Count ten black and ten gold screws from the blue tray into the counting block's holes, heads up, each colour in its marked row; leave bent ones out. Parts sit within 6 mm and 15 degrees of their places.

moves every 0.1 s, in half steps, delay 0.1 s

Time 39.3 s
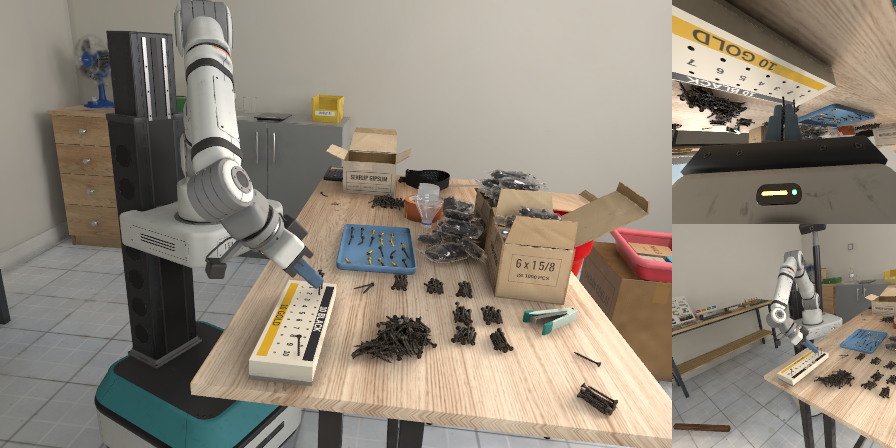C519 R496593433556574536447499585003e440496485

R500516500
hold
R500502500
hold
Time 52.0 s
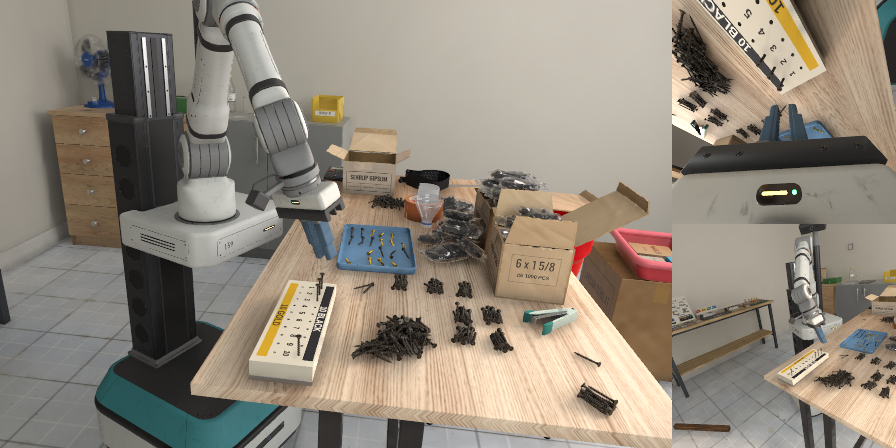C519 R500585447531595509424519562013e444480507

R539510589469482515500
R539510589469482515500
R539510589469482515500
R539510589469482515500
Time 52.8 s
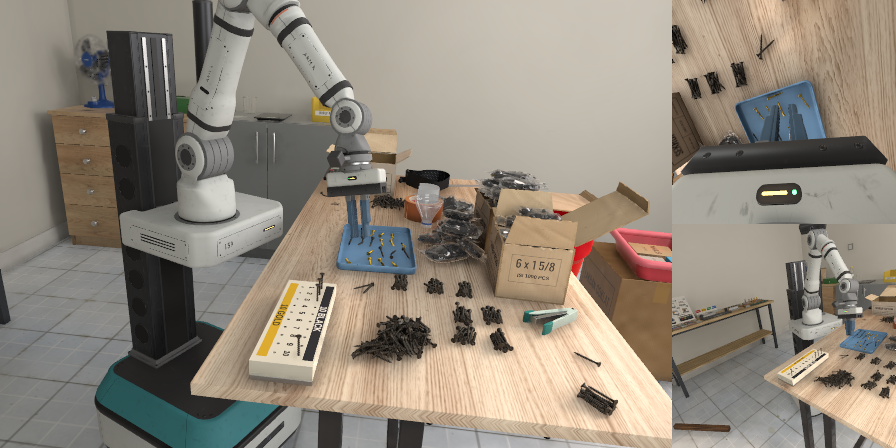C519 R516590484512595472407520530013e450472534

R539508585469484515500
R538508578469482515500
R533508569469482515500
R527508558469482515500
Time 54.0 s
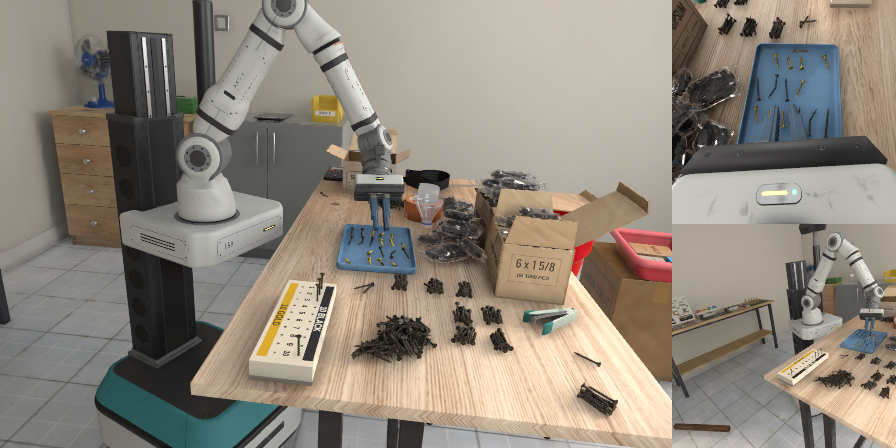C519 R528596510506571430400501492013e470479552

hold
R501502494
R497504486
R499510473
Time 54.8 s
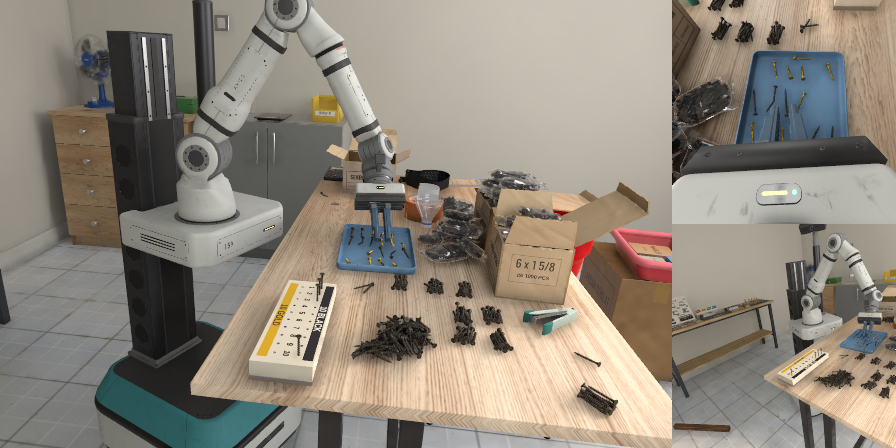C519 R528600501506572430400501493013e473480548

R501514483
R501510492
R501506498
hold
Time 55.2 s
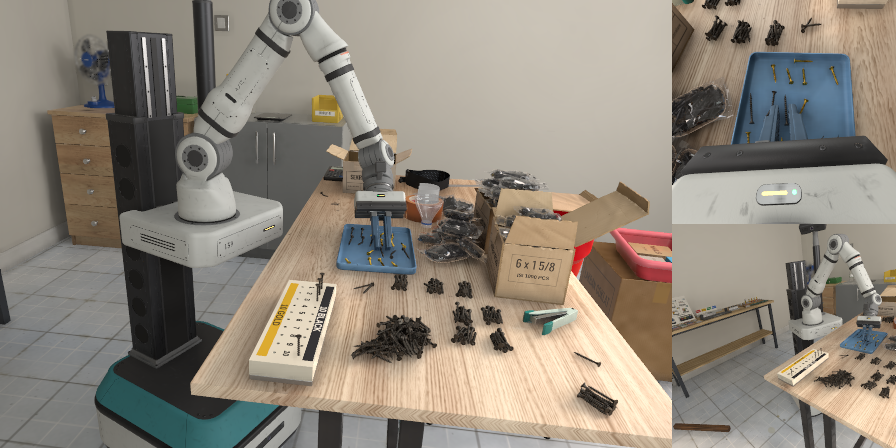C519 R528603498506571430400501492013e475482546

hold
R500500500500502500488
hold
hold
hold
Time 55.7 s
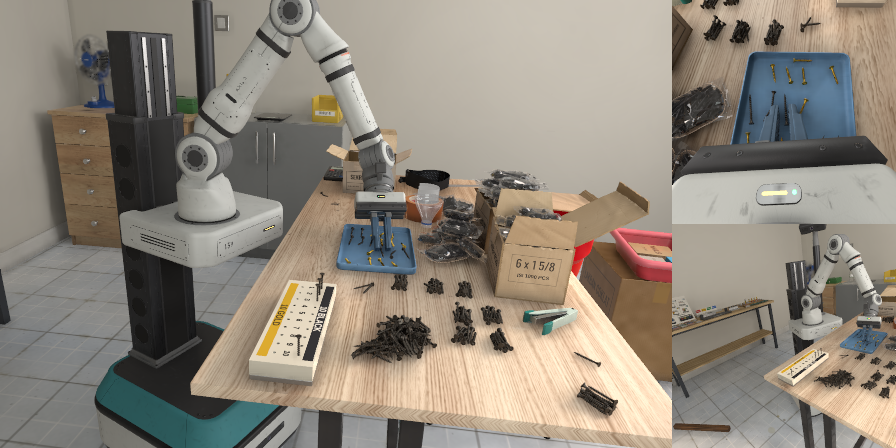C519 R528603498506571430400501493009e476483546

hold
hold
R500484500505502498500
R498466499513506495500
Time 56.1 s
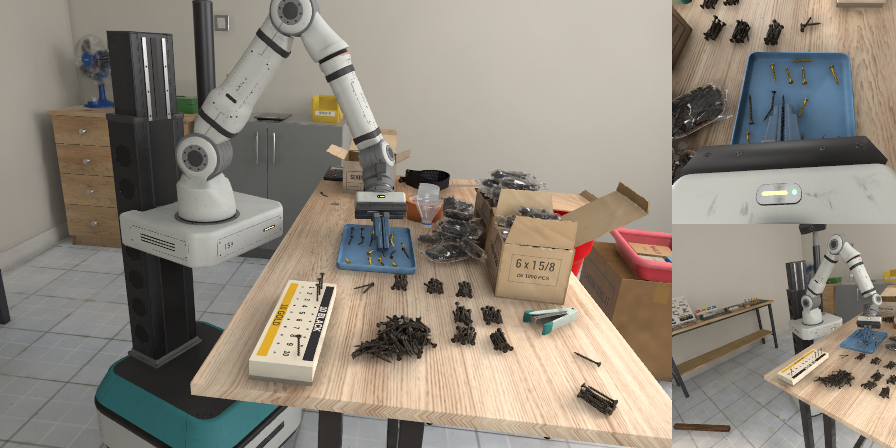C519 R528603498506571430400501493003e476483546

R494446493522512490500
R489438484530518487500
R483442469533520484500
R477454453533520484500
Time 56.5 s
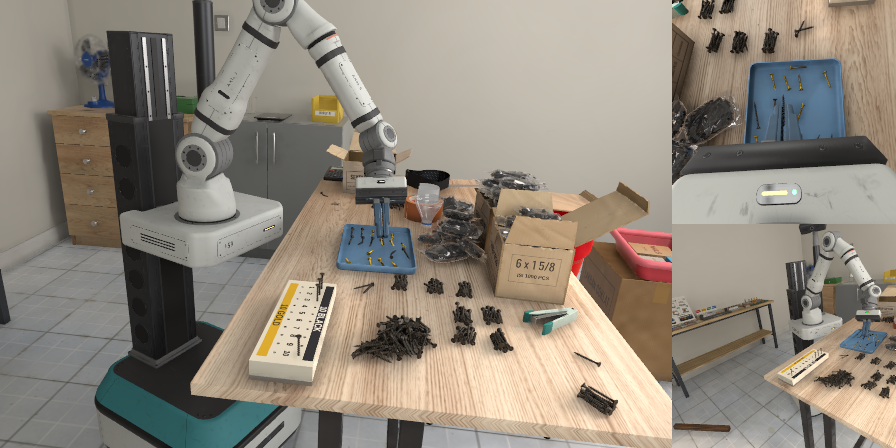C519 R527594497505580440400508502003e465476544

R470470434533520484500
R463482420533520484500
R460488412533520484500
R458490412533520484500
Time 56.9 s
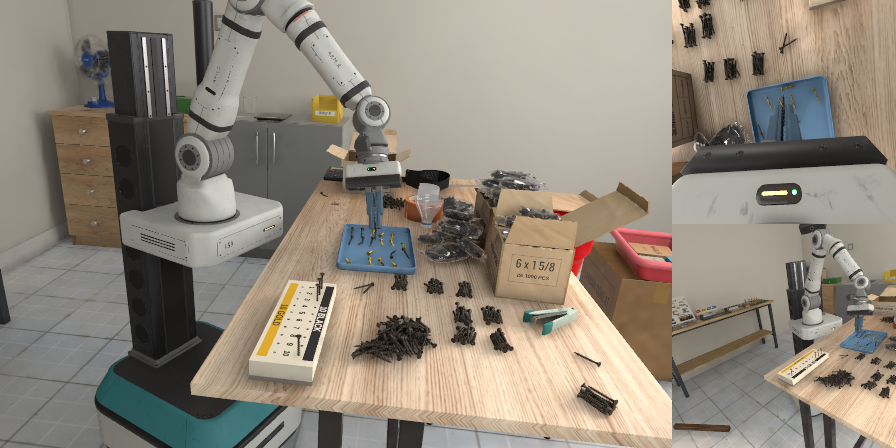C519 R522586484508591460403517519003e454472538

R458490412533520484500
R458490412531520483500
R461490411531520483500
R461490411533518484500
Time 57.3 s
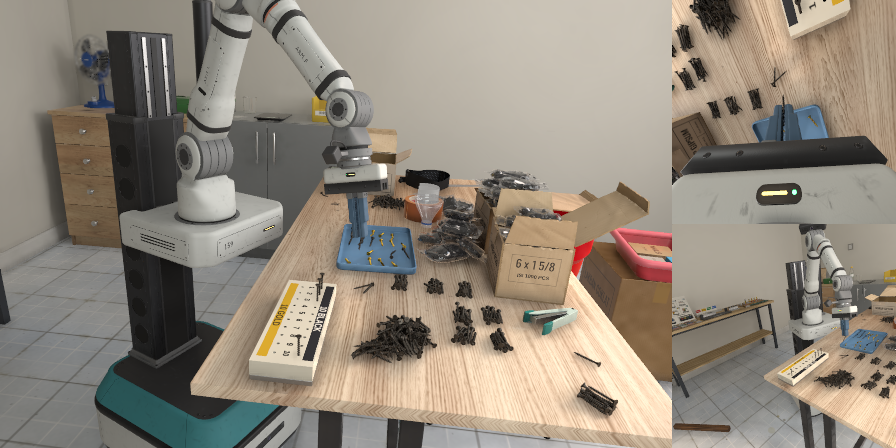C519 R513584465515597480410521537003e449473527

R461490411533518484500
R460490412531520483500
R460490412531520483500
R462490413531520483500
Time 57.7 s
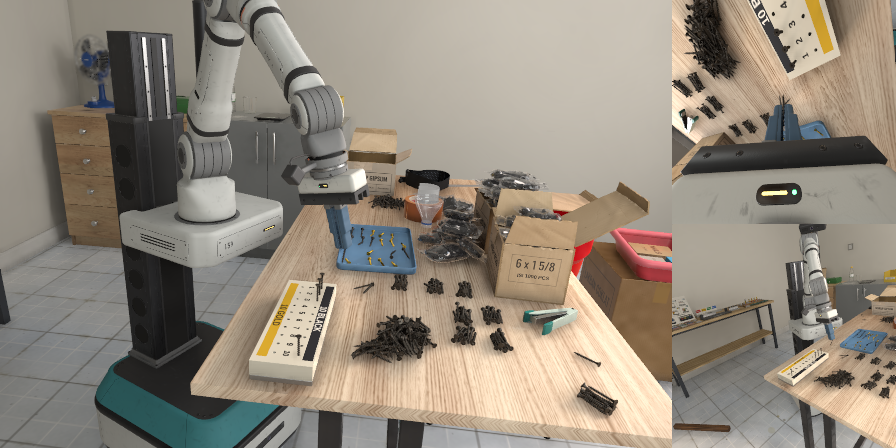C519 R505582447524597500419520555003e447478513

R464492419533520484500
R467494426533520484500
R472502440531520483500
R477512453531520483500
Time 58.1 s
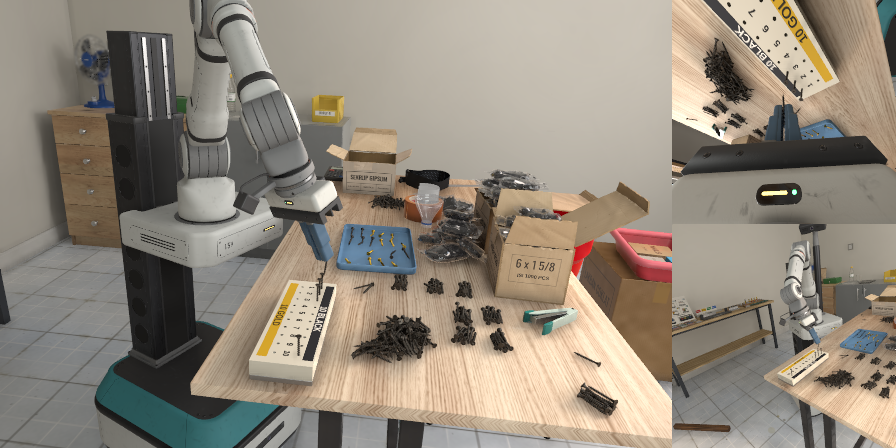C519 R498580430536591518430514570003e444487496

R485526469531520483500
R491536481531520483500
R496534494528516486500
R498524499520512489500
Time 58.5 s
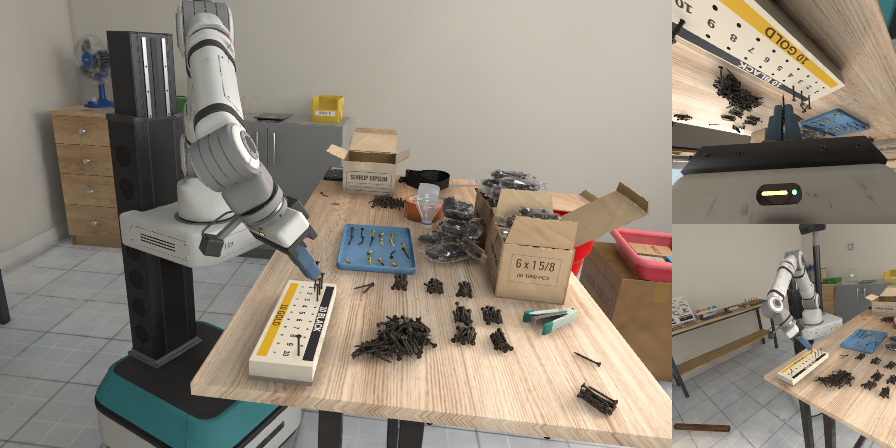C519 R495585422550581532442504581003e441497483

R499512502511506494500
hold
hold
hold
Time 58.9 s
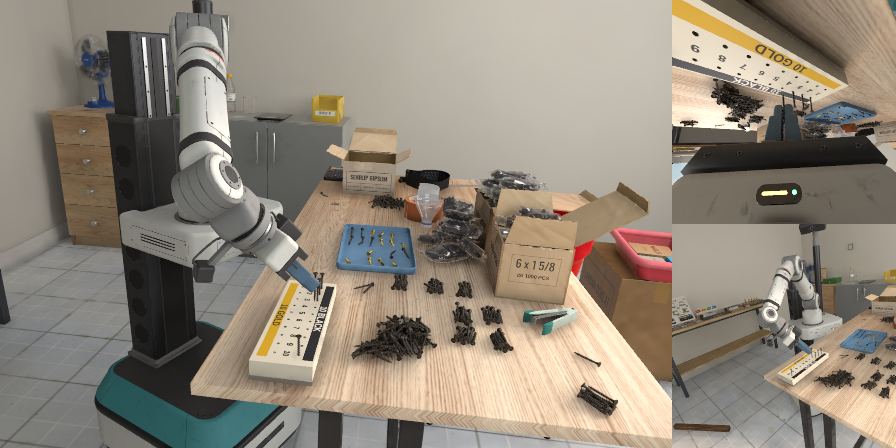C519 R494589422556574537446499584003e439501480

R500502500
R500506500
R500510500
R502510501
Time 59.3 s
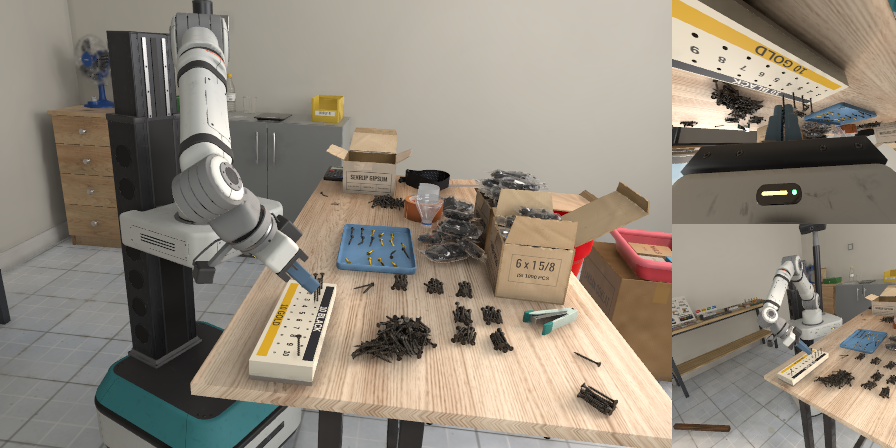C519 R494589422556574537446499584003e440501479

R502512501
R500514500
R500518500
R500522500
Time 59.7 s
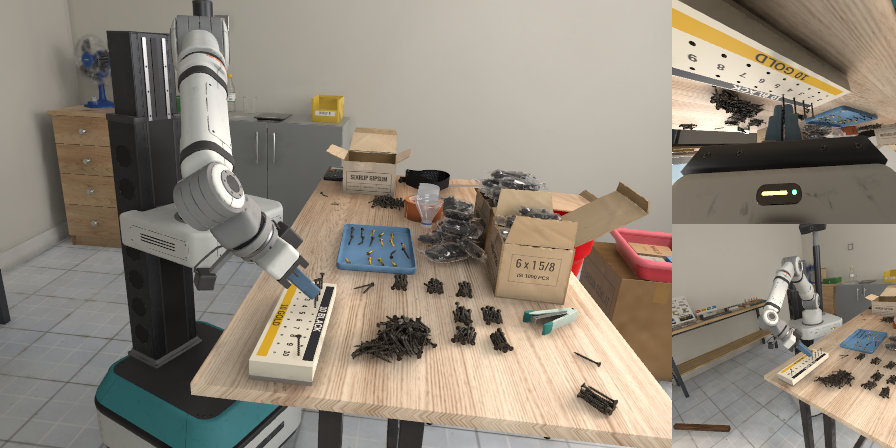C519 R495592422556575537446499584003e440502479

R500520500
R500516500
hold
hold
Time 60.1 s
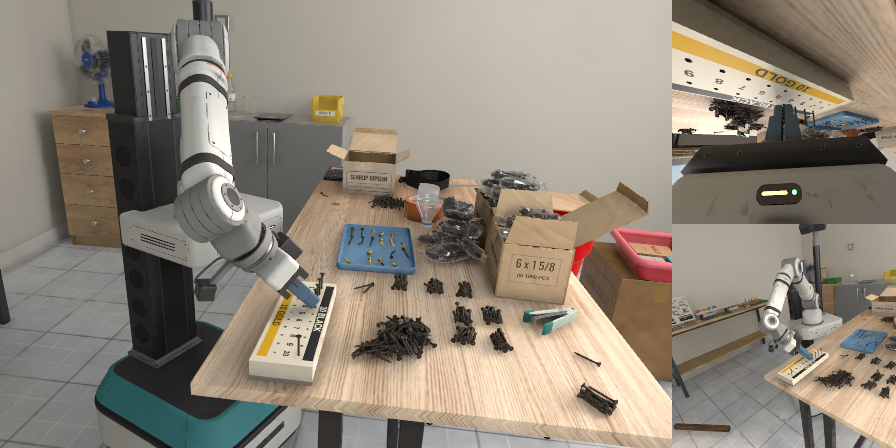C519 R495596422556574537446499584003e440504477

R500500500
hold
R500500500500500500510
hold
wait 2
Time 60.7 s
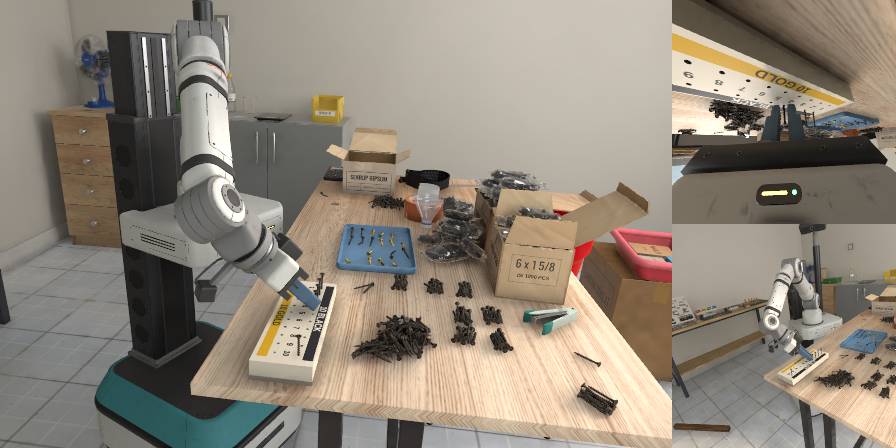C519 R495596422556575537446499584012e440504477

R498498499
R493484497497498503500
R488470493491496505500
R483454495484492511500
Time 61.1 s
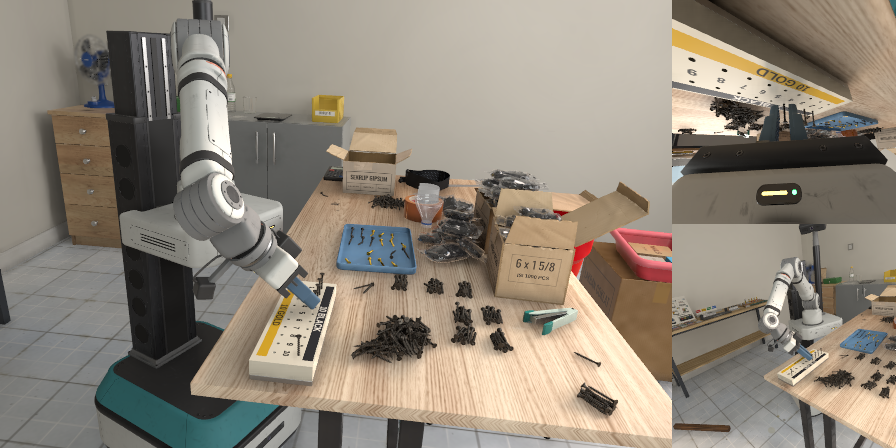C519 R494594422555576536445500584013e440504478

R482452501478488515500
R491458520475488517500
R500474544475488517500
R510490568474486519500
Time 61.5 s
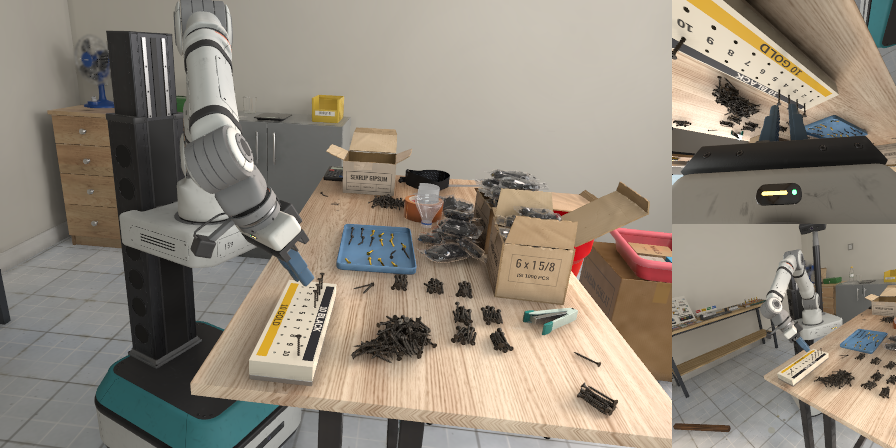C519 R491585424544585527439506579013e440495485

R518502584474486519500
R524506596475486517500
R524508600475488517500
R522508599475488517500
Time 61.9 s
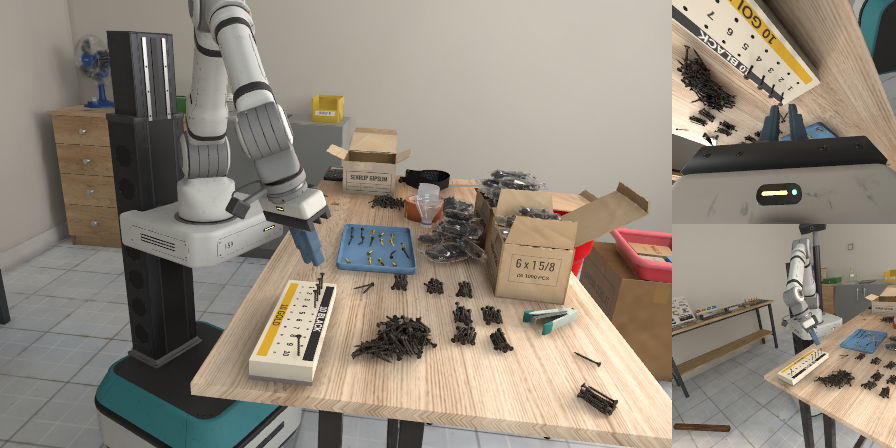C519 R495586441531594514430512571013e443483502

R524508600475486517500
R524508600475486517500
R523508602475488517500
R523508602475488517500
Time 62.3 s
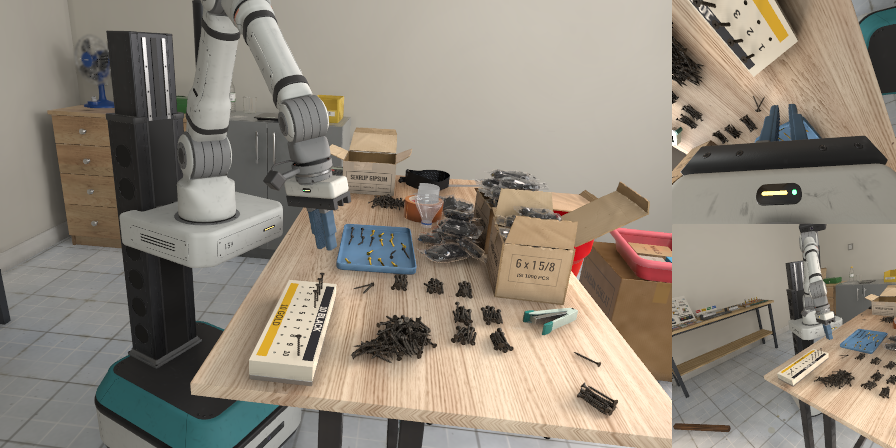C519 R499588462519598498423516561013e444474520

R524508600475486517500
R524508600474486519500
R524508600474488519500
R524508600475488517500
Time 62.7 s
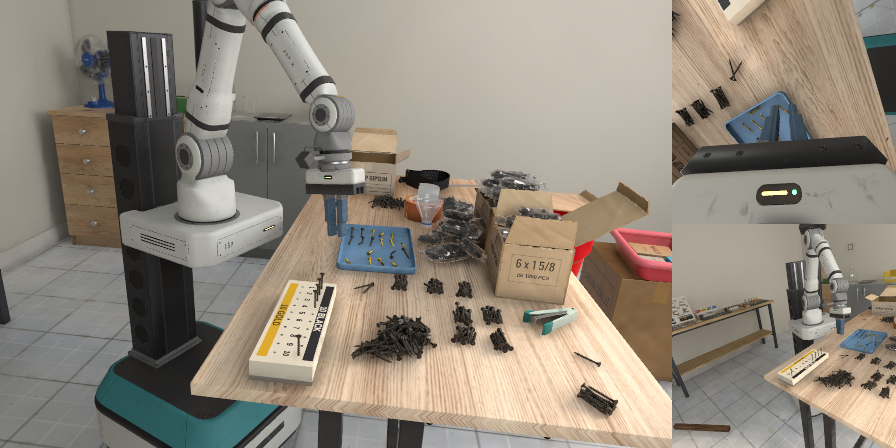C519 R504589483507598481415516550013e444470534

R524508600475488517500
R524508600475488517500
R525508598475488517500
R523508593476488516500
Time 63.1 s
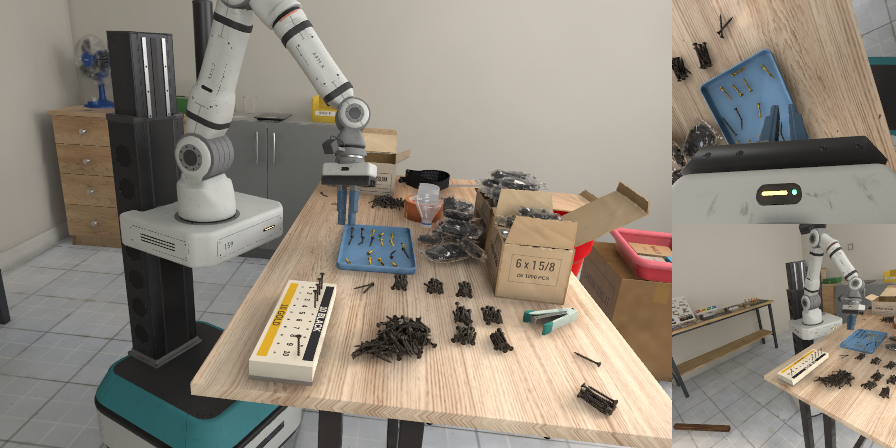C519 R509591504498593464409513540013e448469544

R521506586476488516500
R519506572475488517500
R516508557475488517500
R511512540475486517500
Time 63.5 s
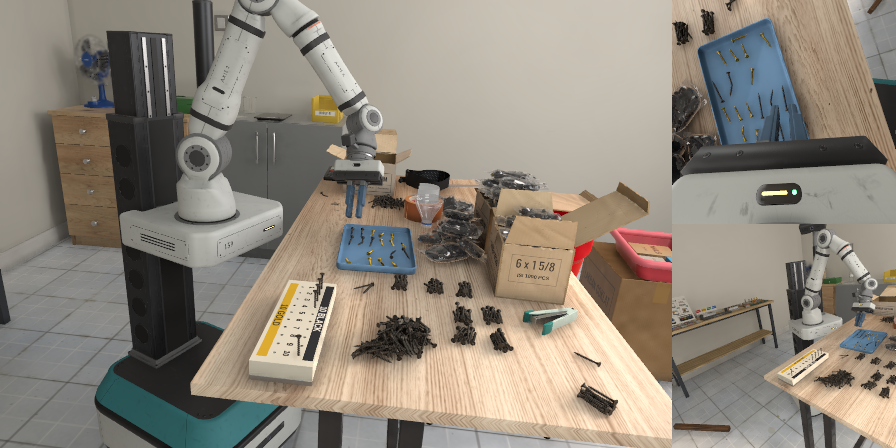C519 R513592520491584447405508529013e456472552

R507516525476486516500
R504516511481490514500
R503512503484492511500
hold
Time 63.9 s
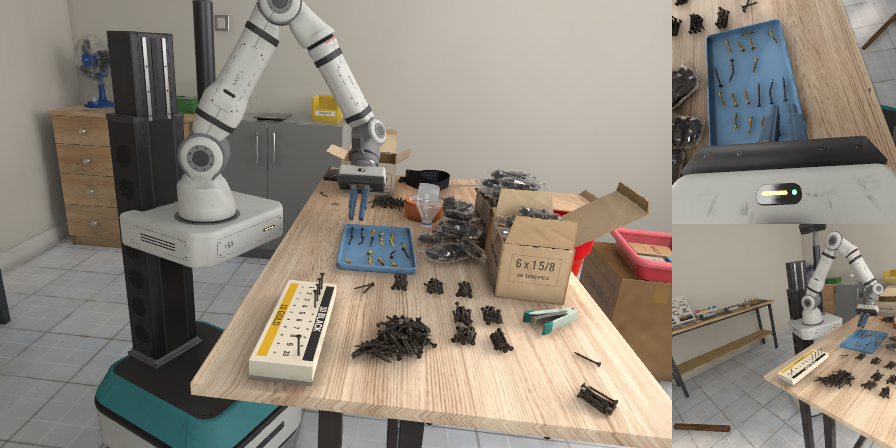C519 R514595525488574434402502520013e466476558

R500502500
hold
hold
R496504489
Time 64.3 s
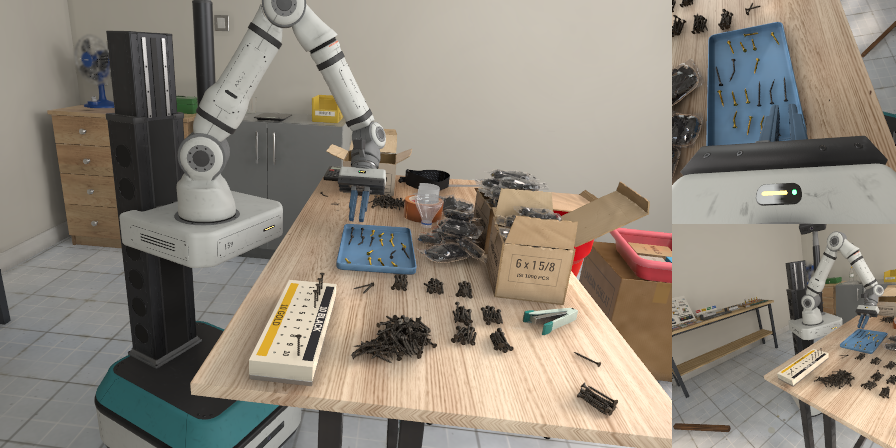C519 R514596525488572431402501519013e468478559

R492508479499500502500
R491514466
R490520458500498500500
R490522458
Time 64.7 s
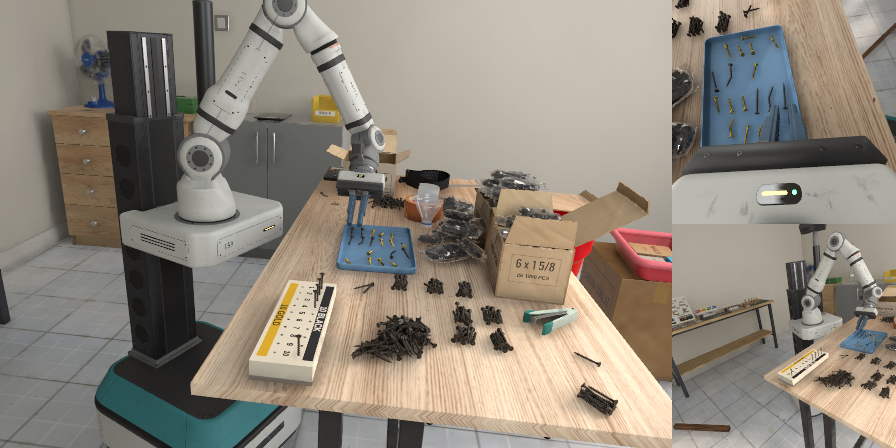C519 R513598520487572431402501519013e469478557

R491522466
R496518479
R499514488
R498508495
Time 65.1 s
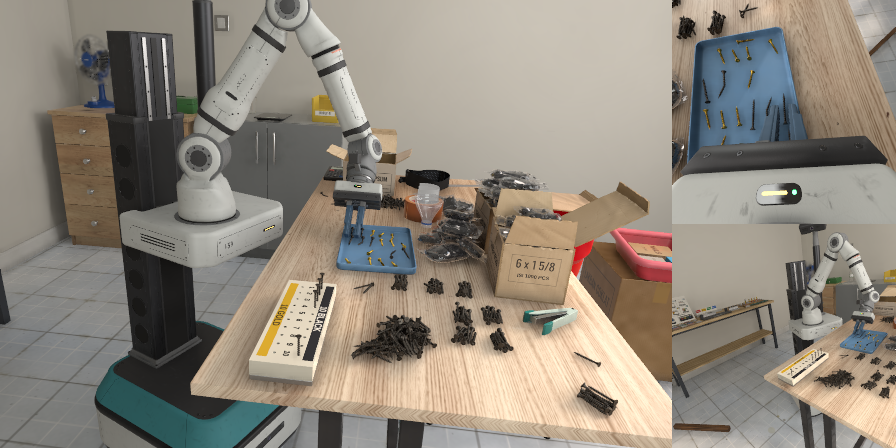C519 R512602514488572431402501518013e472479554

R499504497
hold
hold
R500500500500500500488
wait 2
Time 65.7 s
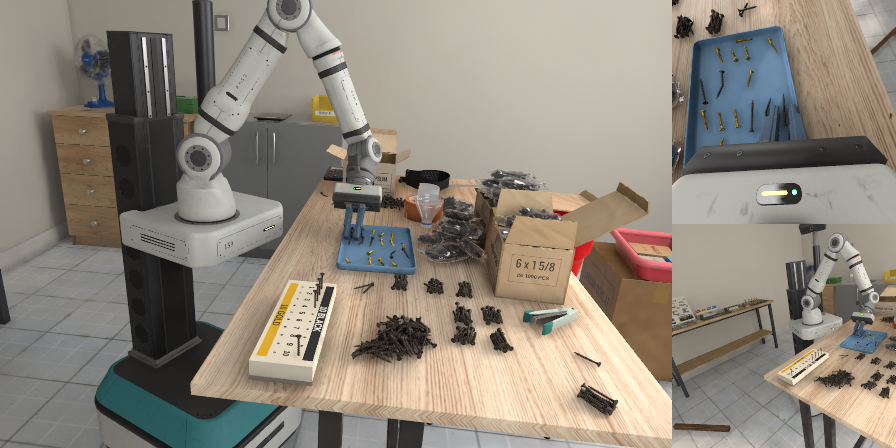C519 R511603513488572431402501518013e473480554

hold
hold
hold
hold
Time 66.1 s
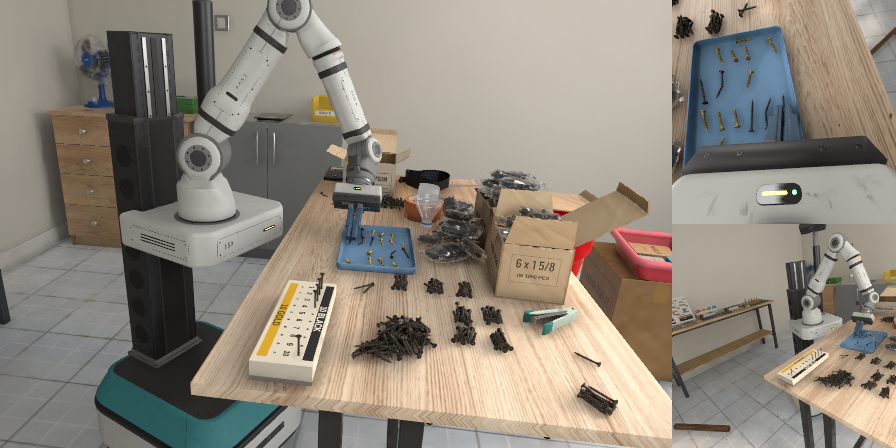C519 R511603513488572431402501518003e473480554

hold
R500484500
R500464500501500498500
R498444499510504493500
R496434494518510488500
R493436482524514484500
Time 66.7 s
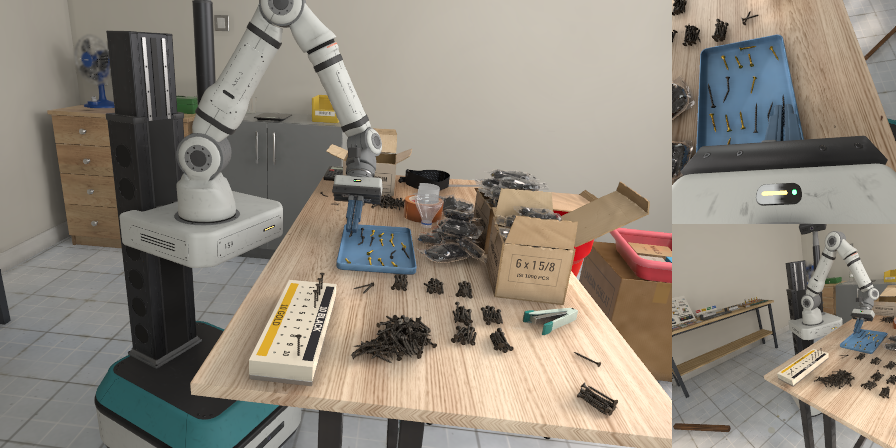C519 R511597513489574433402502519003e466476553

R491446466527514483500
R488462442528514482500
R484476423528514482500
R479486408525514483500
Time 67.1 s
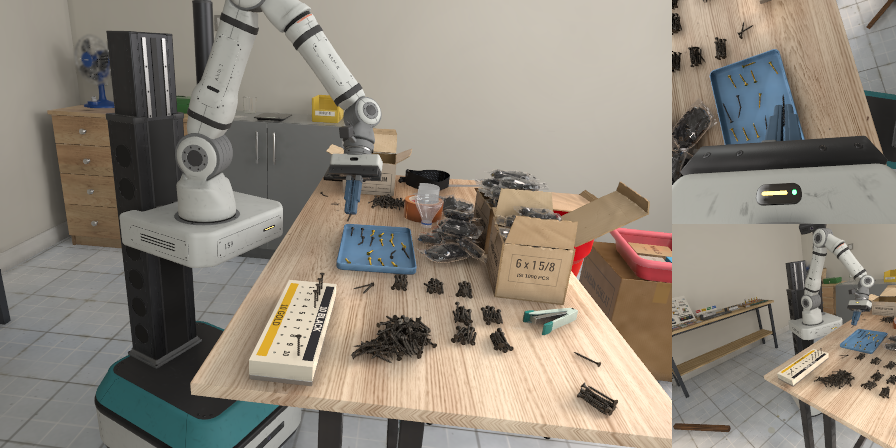C519 R510586507493586449405509529003e450470548

R479490399525514483500
R480490395525512483500
R478490395526512481500
R480490395526512481500
